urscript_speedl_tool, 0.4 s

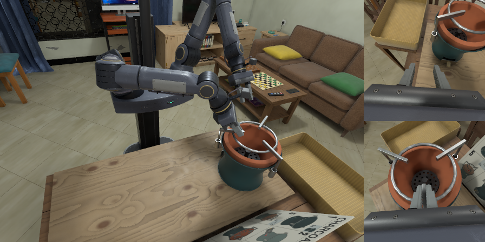R 234 466 510, 63 78 -8, -12 0 -99, 8. L 322 473 742, 31 74 -59, -88 0 -47, 40. Base. Camera 1526, 3 64 77, 100 -5 0

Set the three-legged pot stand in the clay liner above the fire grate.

speedl(in_tool([-0.015, 0.000, 0.017, 0.00, 0.00, 0.00]), a=5) # right
rq_move(254) # right
speedl(in_tool([0.000, 0.000, 0.000, 0.00, 0.00, 0.00]), a=5) # left
rq_move(162) # left
set_base([0.000, 0.000, 0.000])
